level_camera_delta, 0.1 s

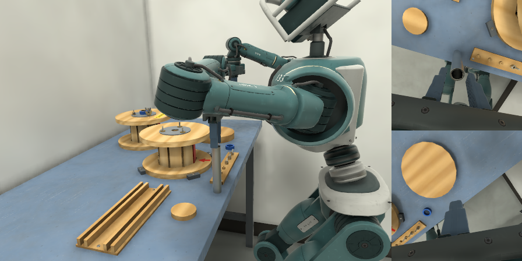R 169 205 1355, 0 100 0, 73 0 68, 0. L 45 262 789, -1 100 0, 26 0 97, 35. Base. Camera 424, -1 28 96, 100 5 0

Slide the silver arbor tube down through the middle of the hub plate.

R500500500 L499512501500500500500
